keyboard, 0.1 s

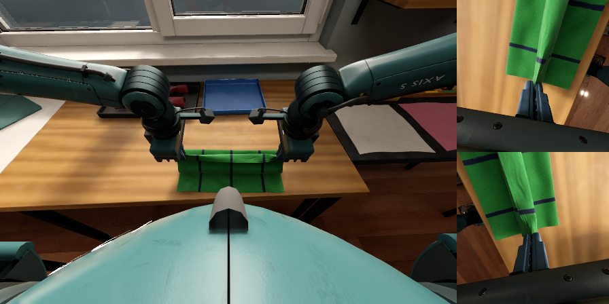R 139 354 271, 1 98 18, 0 -18 98, 2. L -125 354 271, 0 98 18, 0 18 -98, 2. Base. Head 0 52. Camera 432, 0 78 62, 100 0 0

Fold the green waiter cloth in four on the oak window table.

R> f6 s5 i1 x2 L> f6 s6 i1 x1
